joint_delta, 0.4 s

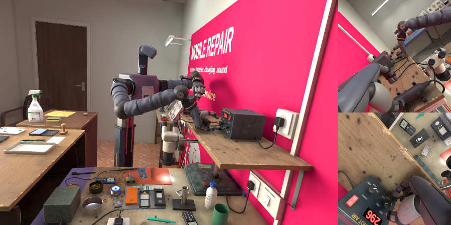R joints 69 37 -45 74 75 -71 154, 737 -193 410, 66 73 -15, 0 -20 -98, 22, tips 15 21 124, 15 72 125, 6 43 74, -10 40 66, -21 39 60. L joints 103 53 -82 123 80 -50 32, 489 59 470, 23 -25 -94, -63 70 -34, 46, tips 15 -16 124, 24 -77 126, 6 -77 125, -10 -40 66, -21 -39 59. Torso joints 761. Base. Camera 1062 -1046 630, -56 80 -21, 80 59 9

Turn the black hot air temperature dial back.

R517466493457490504489499t500500500i500500500m500500500l501500499 L500500500500500500500499t500500500i501500500m500500500r500500500l500500499 B500500500
